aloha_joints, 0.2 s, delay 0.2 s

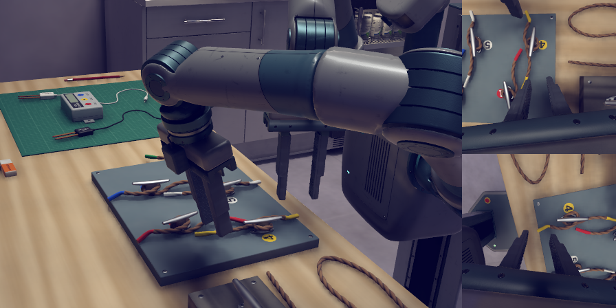R joints 159 -9 -118 111 -18 53 171, 335 128 66, 0 1 -100, 99 -16 0, 45. L joints 133 36 -122 102 -42 87 70, 500 196 66, -28 -10 -96, -32 95 0, 32. Torso joints 454. Camera 743 996 553, -28 -87 -41, -96 29 5
[2.319, 0.636, -2.122, 1.779, -0.725, 1.513, 1.223, 0.25, 2.778, -0.149, -2.062, 1.931, -0.317, 0.921, 2.989, 0.35, 0.454]

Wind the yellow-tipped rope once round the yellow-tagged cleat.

[2.444, 0.642, -2.111, 1.707, -0.725, 1.617, 1.189, 0.73, 2.825, -0.051, -2.036, 1.849, -0.289, 1.110, 2.944, 0.80, 0.454]
